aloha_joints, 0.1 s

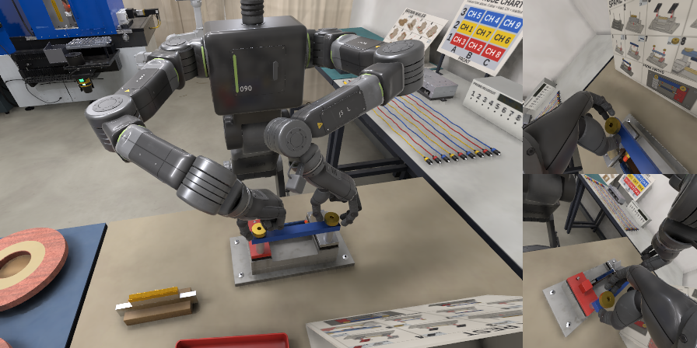R joints 85 24 -84 65 120 -84 -79, 499 -76 162, -1 -1 -100, -47 88 0, 38, tips 15 20 124, 24 73 125, 6 73 125, -10 40 66, -22 39 59. L joints 98 10 -105 82 78 -108 143, 499 85 162, -1 0 -100, -28 -96 0, 37, tips 15 -21 124, 24 -73 125, 6 -72 125, -10 -40 65, -21 -39 59. Torso joints 377. Base. Camera 895 -127 638, -77 11 -63, 17 98 -3
[1.716, 0.175, -1.837, 1.436, 1.369, -1.882, 2.495, 0.38, 0.015, -0.021, 0.124, 0.024, -0.073, 0.125, 0.006, -0.072, 0.125, -0.010, -0.040, 0.065, -0.021, -0.039, 0.059, 1.484, 0.424, -1.468, 1.132, 2.101, -1.470, -1.381, 0.39, 0.015, 0.020, 0.124, 0.024, 0.073, 0.125, 0.006, 0.073, 0.125, -0.010, 0.040, 0.066, -0.022, 0.039, 0.059, 0.377, 0.000, 0.000, 0.000]

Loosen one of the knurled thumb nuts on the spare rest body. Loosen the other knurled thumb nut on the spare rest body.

[1.732, 0.214, -1.848, 1.527, 1.306, -1.824, 2.403, 0.38, 0.014, -0.021, 0.124, 0.023, -0.073, 0.125, 0.006, -0.072, 0.125, -0.010, -0.040, 0.066, -0.021, -0.039, 0.059, 1.478, 0.487, -1.467, 1.235, 2.070, -1.359, -1.227, 0.39, 0.015, 0.020, 0.124, 0.024, 0.073, 0.125, 0.006, 0.073, 0.125, -0.010, 0.040, 0.066, -0.022, 0.039, 0.059, 0.377, 0.000, 0.000, 0.000]
